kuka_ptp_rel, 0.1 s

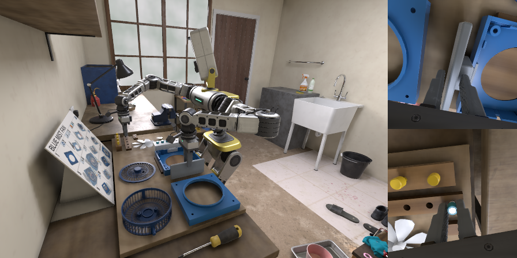R joints 106 31 -120 79 -71 72 35, 524 -187 56, 0 0 -100, 11 -99 0, 14. L joints 123 83 -122 130 -86 88 -134, 312 320 87, -1 0 -100, -2 -100 0, 24. Torso joints 370. Base. Camera 590 959 514, -40 -84 -36, -91 42 3

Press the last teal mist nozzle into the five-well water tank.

R: PTP_REL {A1 1.78, A2 0.18, A3 0.85, A4 0.38, A5 0.85, A6 2.02, A7 0.19}
R: GRIP(0.1)
L: PTP_REL {A1 0.02, A2 0.05, A3 0.01, A4 0.03, A5 0.00, A6 0.03, A7 -0.02}
